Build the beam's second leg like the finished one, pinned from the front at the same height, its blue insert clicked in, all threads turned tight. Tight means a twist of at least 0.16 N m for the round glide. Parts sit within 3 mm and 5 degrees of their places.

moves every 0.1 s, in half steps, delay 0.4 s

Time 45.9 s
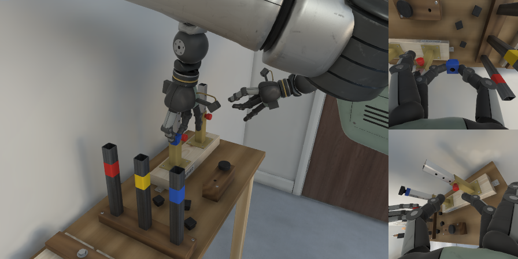C528 R541597487408538512537571560033t500474645i523601630m500524646r477602630e670529497 L497592425486599509449501414018t500517644i523422645m500481646r477423645e471492361

L528456594502508499500e550484569
L522464600502508499500e553492570
L514474602502506499500e558500573
L510480605502506499500
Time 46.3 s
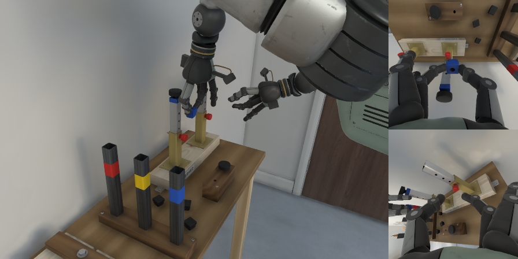C528 R541597487408538512537571560033t500474645i523601630m500524646r477602630e670529497 L507580443487599509445500417018t500517644i523422645m500481646r477422645e482481377

L508484604502508501500
L507486600502508501500
L505494579
L503498557502502501500
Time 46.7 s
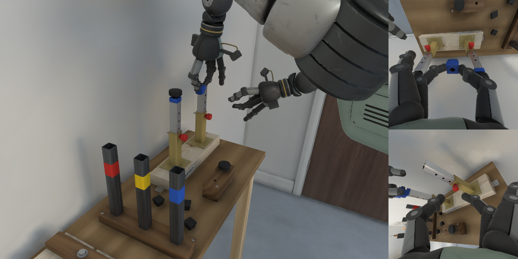C528 R541597487408538512537571560033t500474645i523601630m500524646r477602630e670529497 L512572465488599510441501420018t500517644i523422645m500481646r477422645e494478392

L499498527502502501500
hold
L499498496
hold
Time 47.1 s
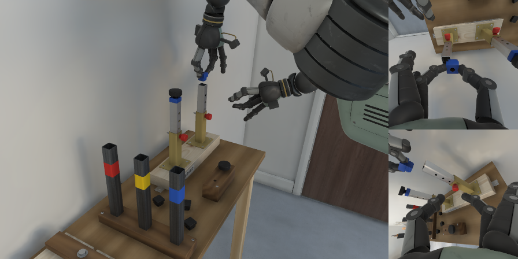C528 R541597487408538512537571560033t500474645i523601630m500524646r477602630e670529497 L514570486488599510437501422018t500517644i523422645m500481646r477422645e507481407

L501500496
L501506496502496499500
L500514494503490497500
L500518492505490496500
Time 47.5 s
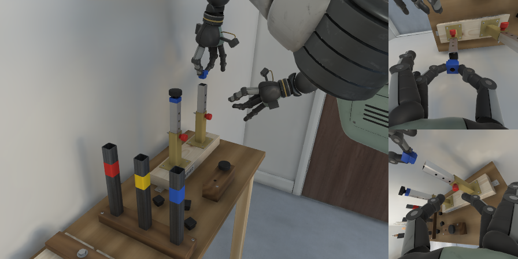C528 R541597487408538511537571560033t500474645i523601630m500524646r477602630e670529497 L514570490488599511436501423018t500517644i523422645m500481646r477422645e510482409

L499518490505490496500
L500514494
L501514496
L499514498
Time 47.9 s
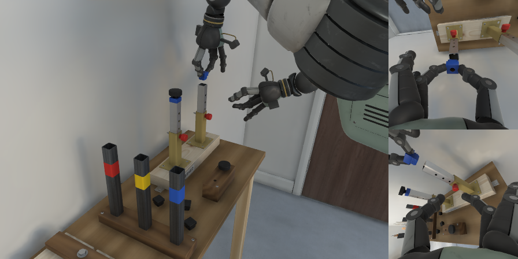C528 R541597487408538512537571560033t500474645i523601630m500524646r477602630e670529497 L515573490489599512440503420018t500517644i523422645m500481646r477422645e508484408

L499514496
L501516496
L501516496
L499518496e504508507
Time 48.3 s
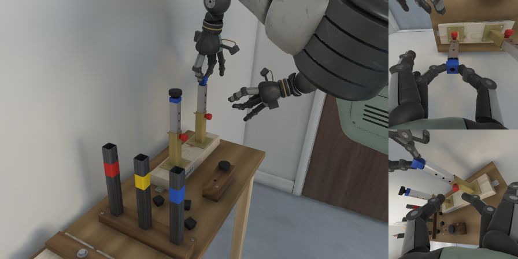C528 R541597487408538511537571560033t500474645i523601630m500524646r477602630e670529497 L515576489489599513442505418018t500517644i523422645m500481646r477422645e506486408

L499526496
L499532496
L499538496
hold
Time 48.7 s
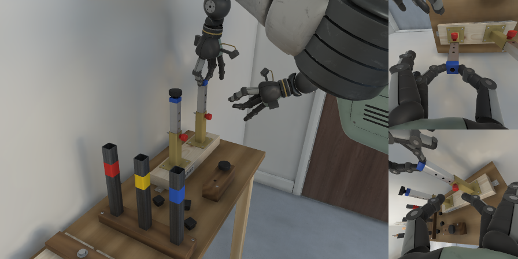C528 R541597487408538512537571560033t500474645i523601630m500524646r477602630e670529497 L515579489489598514442505418018t500517644i523422645m500481646r477422645e506487409

Li500501500m500551464
hold
L500534494
hold
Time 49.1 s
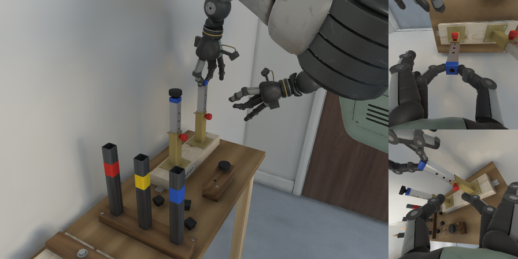C528 R541597487408538512537571560033t500474645i523601630m500524646r477602630e669529497 L515579489489598515443506418018t500516643i523422645m500480646r477422645e506488409

L501530496
L501520496
L501508496
L501496496
L500488494
L500488494
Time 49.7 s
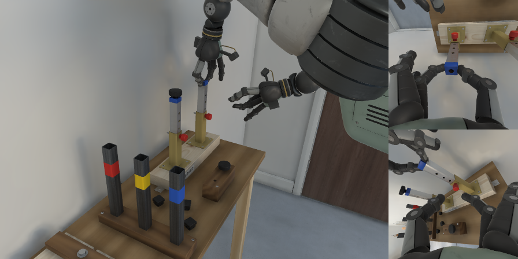C528 R541597487408538512537571560033t500474645i523601630m500524646r477602630e669529497 L515580489489598515443506418018t500515642i523423645m500480646r477422645e506488409

hold
hold
hold
L499498496
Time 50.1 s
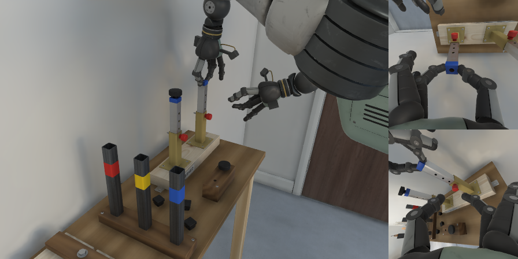C528 R541597488408538511537571560033t500474645i523601630m500524646r477602630e669529497 L515579489490599513443505418018t500516643i523423645m500480646r477422645e506487409

L499504496t500474486m500542475
Lt500491497m500516495
Lt500501500m500500501
hold
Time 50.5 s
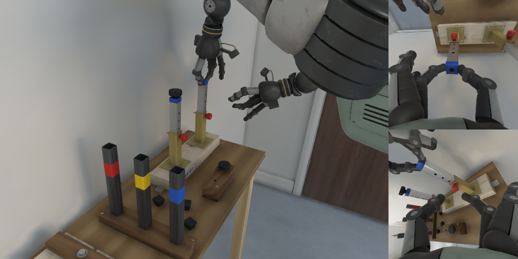C528 R541597487408538511537571560033t500474645i523601630m500524646r477602630e670528497 L515578489489599514442505418018t500516643i523423645m500480646r477422645e506487408

Lt500501500m500500499
Lm500500499
Lt500502500m500498499
Lt500508500i500492496m500494500r500492496
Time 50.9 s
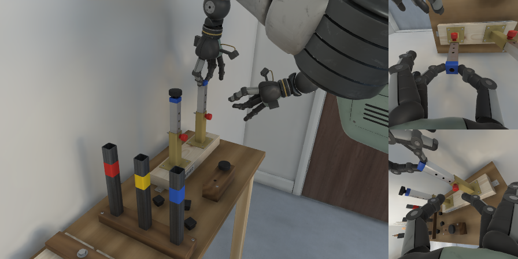C528 R541597487408538512537571560033t500474645i523601630m500524646r477602630e670528497 L515579489489598514442505418021t500517644i523423645m500479647r477422645e506487409

Lt500510501i500484491m500494500r500486493
Li500483491m500496500r500482490
Lt500505501i500484490m500499500r500484490
Li500489492r500488491
R499500496t500498500m500502500 L501496498i500493494m500501500r500493494
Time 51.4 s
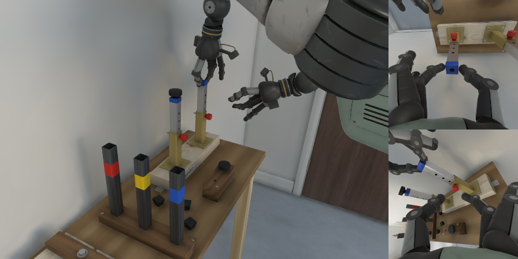C528 R541597487408538511537571560033t500474645i523601630m500524646r477602630e670529497 L515579489489599513442505418030t500522644i523420644m500475646r477419643e506487409

R498504486500500492500t500494500m500505500 L501480496r500496496
R495508474497500482500t500491500m500509500 L498462492i500496496r500497497
R490512463497500474500t500491500m500509500 L487458477r500496496
R487518454495500468500 L477462454r500497498
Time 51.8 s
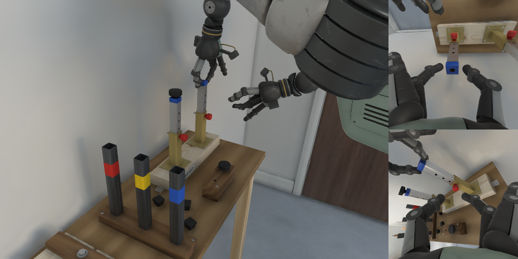C528 R541597487408538511537571560033t500474645i523601630m500524646r477602630e670529497 L515579489489599513442505418038t500528645i523401633m500472646r477401632e506487409

R486522450496500464500t500496500 L465466433e456470446
R489522451496500464500 L457468419499500498500r500496497e448468433
R489520453496500464500 L455470411r500498498
R489522453496500462500 L455470411
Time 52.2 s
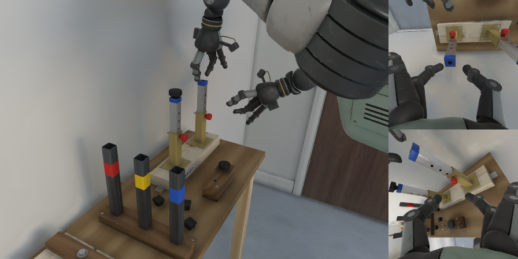C528 R540600482415551510547566559048t500466645i523601630m500533647r477602629e666526499 L513572486489598514442505418038t500528645i523400632m500473646r477401632e505484406

R489524453496502462500 L455472411
R489522453496502462500 L452476410r500498498
R489522453496502462500 L452482408r500497497e462488415
R489524453496500462500 L452486410e476476413
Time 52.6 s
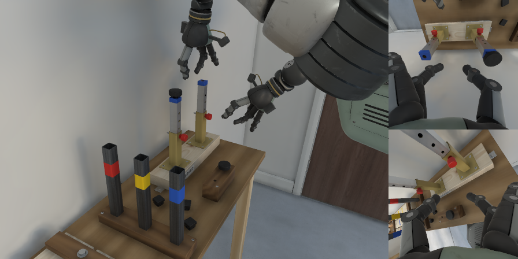C528 R537605472431572508562554557053t500464645i523601630m500535646r477602629e649519502 L504565469490598514442505419038t500528645i523401632m500473646r477398630e493477392

R490524455496500462500 L455492411e480482414
R490524455496500462500 L456496408e476498413
R490524455496502464500 L456500410e474512414
R490524455497502466500 L458500416e478516421
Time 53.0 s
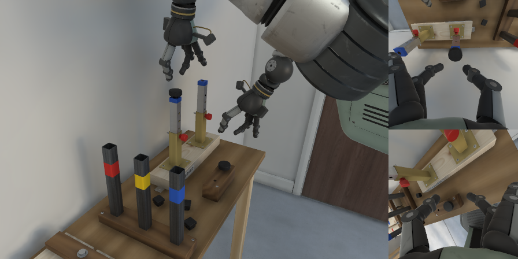C528 R535611461453588506575537554053t500464645i523601630m500535646r477602629e625512499 L493561451490598514442505419038t500528645i523401632m500473646r477400631e483474372

R490522457497500468500 L467498432
R492520465496500472500 L479498454
R495518474496500476500 L494498477
R500514484498500484500 L502498493
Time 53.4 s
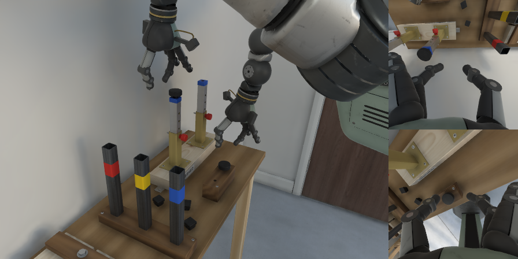C528 R533617452478598503583517553053t500464645i523601630m500535646r477602629e603511491 L483560431489598514442505419038t500528645i523401632m500473646r477400631e478473352

R502506491500500492500
hold
hold
hold
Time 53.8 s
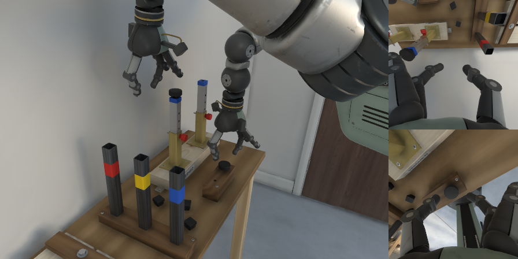C528 R531621444498600500585502553053t500464645i523601630m500535646r477602629e588513481 L478560423489598514442505418038t500528645i523401632m500473646r477400631e476475341

R499512498
R499524496
R501528496
R499524498
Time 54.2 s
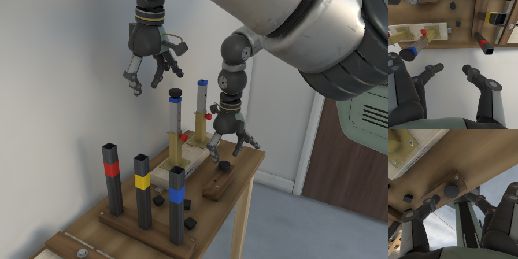C528 R531622444500600500585500553053t500464645i523601630m500535646r477602629e585514479 L478560423489598514442505418038t500528645i523401632m500473646r477400631e476475341

R501516498
hold
R502498501501500502500
Rt500502500m500498500
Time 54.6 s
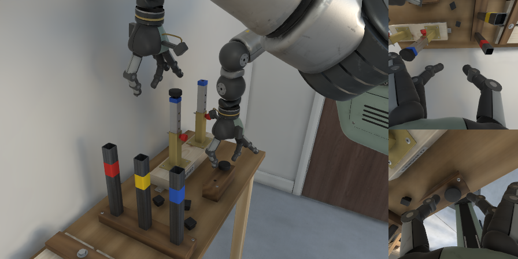C528 R530627443501600500585500553053t500464645i523601630m500535646r477602629e584517478 L478560423489598514442505418038t500528645i523401632m500473646r477400631e476475341

Rt500505500m500495500
hold
Rt500505500m500495500
Rt500505500m500495500
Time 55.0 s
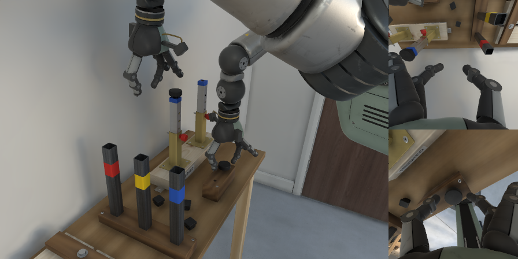C528 R530628443500600500585500553053t500464645i523601630m500535646r477602629e584518477 L478560423489598514442505418038t500528645i523401632m500473646r477400631e476475341

R504498499t500505500m500495500
Rt500505500m500495500
Rt500505500m500495500
Rt500505500m500495500
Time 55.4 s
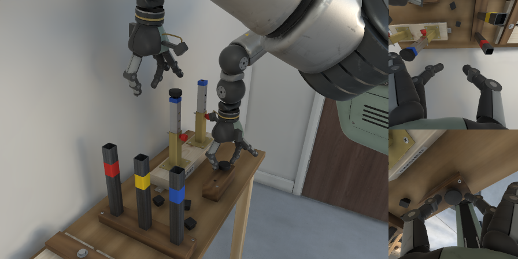C528 R530628443500600500585500553044t500468645i523601630m500530647r477602629e584518477 L478560423489598514442505418038t500528645i523401632m500473646r477400631e476475341

Rt500501500m500499500
Rt500506498i500500499m500490497r500499501
Rt500512496i500497502m500480493r500496503
Rt500517494i500494505m500474490r500493506
Ri500494505r500493506
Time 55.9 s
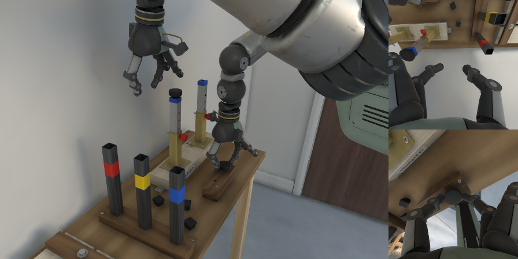C528 R530628443500600500585500553033t500474645i523601630m500525647r477602629e584518478 L478560423489598514442505418038t500528645i523401632m500473646r477400631e476475341

Rt500518494i500495504m500475490r500494505
Ri500496503r500494505
Rr500494504
R502494499
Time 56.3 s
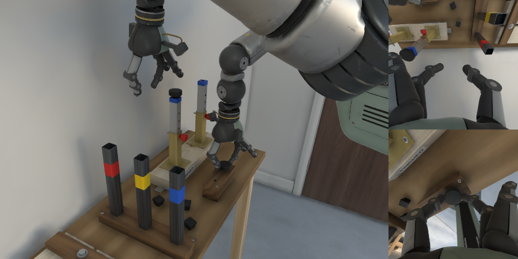C528 R530628443500600500585500553030t500475645i523595636m500523646r477598633e584518478 L478560423489598514442505418038t500528645i523401632m500473646r477400631e476475341

R502478499i500498501r500497502
R503458503500498500500r500496503
R498436517500492500500
R494422531500486500500i500497501r500498501
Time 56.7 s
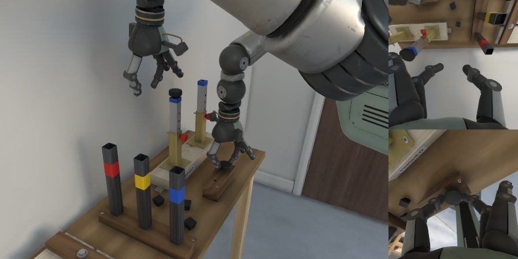C528 R530628443500600500585500553030t500475645i523590639m500523646r477590639e584518478 L478560423489598514442505418038t500528645i523401632m500473646r477400631e476475341

R493412541500482500500i500496502r500501499
R492406546500480500500i500495503
R491406548500480500500i500494503
R490406546500480500500e518434497
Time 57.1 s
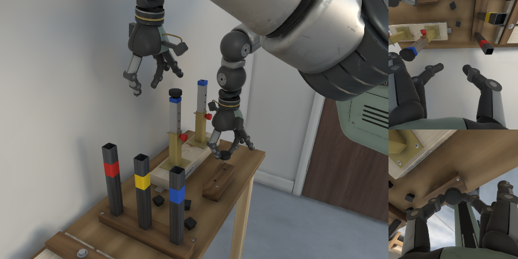C528 R529618445500600500583500556030t500475645i523588640m500523646r477587641e586513479 L478560423489598514442505418038t500528645i523401632m500473646r477400631e476475341

R489404549500480500500
R487406549500480500500i500497501
R483410552499480498500e508432475
R483414557499482498500e502436468
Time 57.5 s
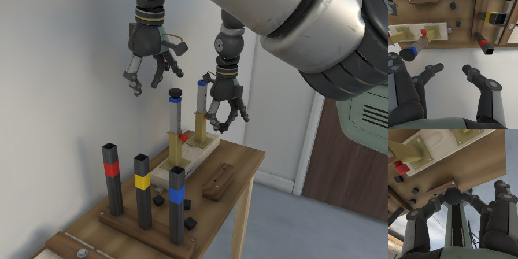C528 R527598455500600500574500568030t500475645i523582643m500523646r477584643e591499481 L478560423489598514442505418038t500528645i523401632m500473646r477400631e476475341

R476424565500482500500e495454468
R472436572500482500500
R468458579500482500500
R467478576500482500500
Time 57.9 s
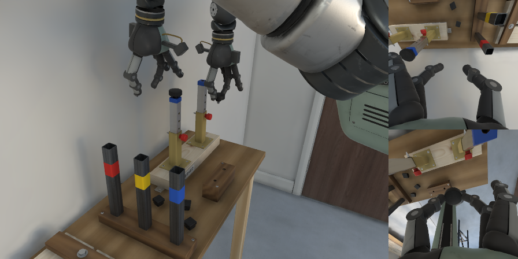C528 R523576468500600500561500579030t500475645i523578645m500523646r477584643e594481477 L478560423489598513442505418038t500528645i523401632m500473646r477400631e476475341

R473494559500488500500
R484502538501494502500
R496504516501496502500
hold
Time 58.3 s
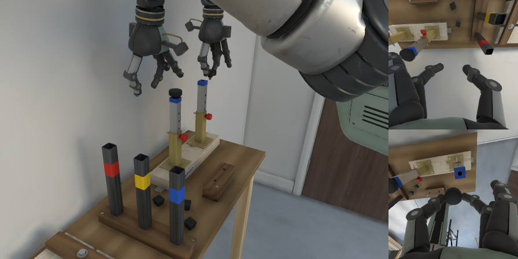C528 R516567483500600500552500586030t500475645i523578645m500523646r477584643e591478472 L478560423489598514442505418038t500528645i523401632m500473646r477400631e476476341

hold
R504498499
R502502499
R500512500
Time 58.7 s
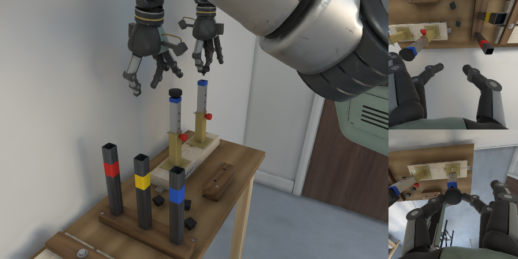C528 R512567490500600499547501588030t500475645i523578645m500523646r477584643e586480468 L478560423489599513442505418038t500528645i523401632m500473646r477400631e476476341

R499520498502500499500
R501518498
R504514499
R504512501
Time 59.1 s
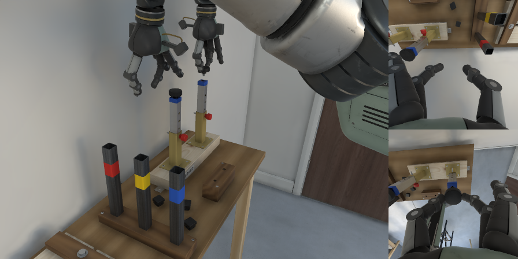C528 R512568490500600500547500588030t500475645i523578645m500523646r477584643e586480468 L478560423489598514442505418038t500528645i523401632m500473646r477400631e476475341

R504510501
hold
R504502499
hold
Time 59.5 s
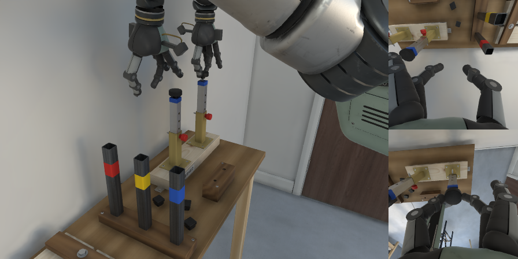C528 R512572490500600500547500588030t500475645i523578645m500523646r477584643e585483468 L478560423489598514442505418038t500528645i523401632m500473646r477400631e476476341

hold
R504502499501546502500
R504502499501590502500
R504502501500608500500e493522504
R504502499500608500500e491512498
R503502497500610500500e493510498
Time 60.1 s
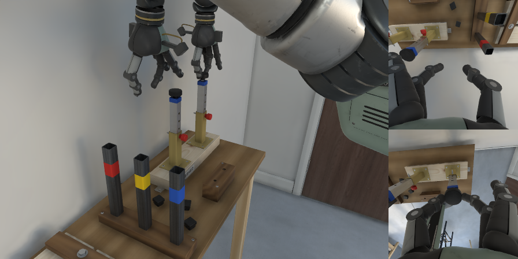C528 R512572490500600501547500588030t500475645i523578645m500523646r477584643e585483468 L478560423489598514442505418038t500528645i523401632m500473646r477400631e476476341

R504502499500612500500e497506497
R504502499500612500500e497506497
R504502499500612500500e495504495
R504502499501610502500e493504498
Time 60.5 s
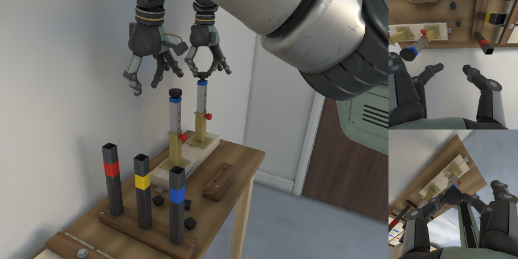C528 R512572490500600501593500536030t500475645i523578645m500523646r477584643e585486470 L478560423489598514442505418038t500528645i523401632m500473646r477400631e476475341

R504502499501610502500e496504499
R504502499500610500500e495508497
R504500501500610500500e493508498
R502500499500610500500e495506497
